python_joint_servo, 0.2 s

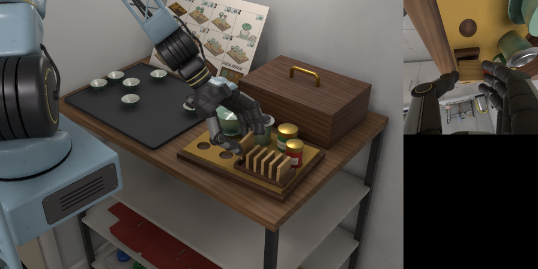R joints -54 53 -45 131 -37 5 56, 591 -26 113, 28 -54 -80, 96 16 22, 52, tips 0 -37 176, 30 31 177, 0 38 178, -30 31 177. Torso joints 633. Base. Camera -198 -745 838, 56 62 -56, 73 -68 -3
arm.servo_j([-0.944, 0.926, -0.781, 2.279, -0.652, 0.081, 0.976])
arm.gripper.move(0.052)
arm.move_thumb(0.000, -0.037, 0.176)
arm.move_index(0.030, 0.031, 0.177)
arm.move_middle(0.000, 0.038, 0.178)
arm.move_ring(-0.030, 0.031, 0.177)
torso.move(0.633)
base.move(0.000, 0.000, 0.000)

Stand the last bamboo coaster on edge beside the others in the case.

arm.servo_j([-0.945, 0.938, -0.776, 2.275, -0.648, 0.081, 0.979])
arm.gripper.move(0.037)
arm.move_thumb(0.000, -0.032, 0.175)
arm.move_index(0.030, 0.030, 0.177)
arm.move_middle(0.000, 0.029, 0.176)
